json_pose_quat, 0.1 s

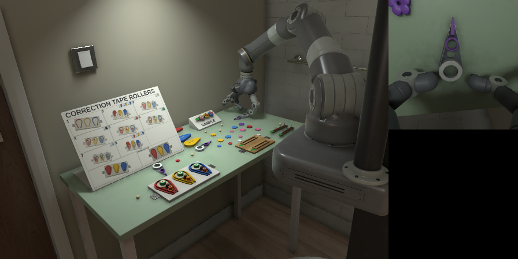R 622 -438 29, 7 -1 -100, 97 -22 7, 38, tips 0 -32 158, 30 125 157, 0 29 160, -30 125 157. Base. Camera -177 801 569, 63 -67 -39, -75 -66 -7
{"arm": {"position": [0.622, -0.438, 0.029], "rotation": [0.026, 0.781, 0.623, 0.023], "gripper": 0.038, "thumb": [0.000, -0.032, 0.158], "index": [0.030, 0.125, 0.157], "middle": [0.000, 0.029, 0.160], "ring": [-0.030, 0.125, 0.157]}, "base": [0.000, 0.000, 0.000]}

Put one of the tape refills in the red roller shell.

{"arm": {"position": [0.621, -0.437, 0.021], "rotation": [0.027, 0.781, 0.623, 0.023]}}
